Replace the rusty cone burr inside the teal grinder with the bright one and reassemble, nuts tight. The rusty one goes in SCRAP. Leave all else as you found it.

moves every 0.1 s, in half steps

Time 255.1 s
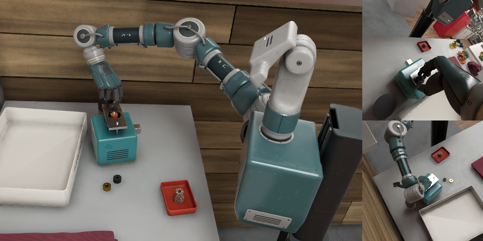C537 R462695532501600501569500428017t514527624i524559625m506558625r490543556l478542551e521637537

R499500499499622501500e582516566
R499498499499622501500
R497498500500620500500t503511497i499494498m500496498e605518561
R497498500501620501500t501503500i500498500m500499500
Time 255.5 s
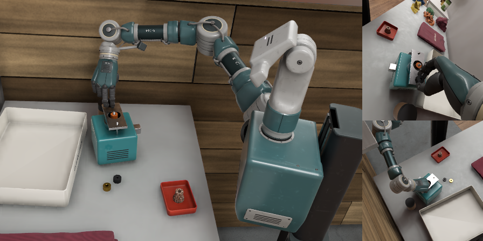C537 R461695532502600501494501400017t515527624i524560625m506558625r490543556l478542551e539638549

R499498499500606503500t500499500i500501500m500501500e598518542
R500498500500566503500t500499500i500501500m500501500
R500498500500514503500t500498500i500502500m500502500e513514507
R500498500500452503500t500498500i500503500m500502500
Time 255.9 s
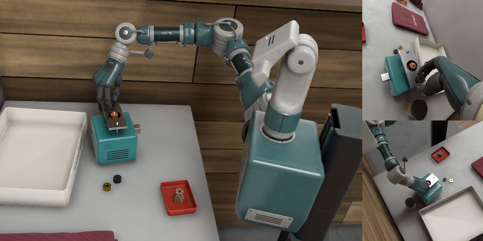C537 R461695532501600500452501412022t514525624i525562626m506561625r490543556l478542551e551641555

R501498499500406503500t500495500i499508500m500508500r500499502l500499501
R503498497500384503500t501498500i499508499m500508500r501497503l500500503
R506498497500380503500t501500500i499505500r500498506l500499504
R507498499500380503500t501503500i500501500r500499504e397496441
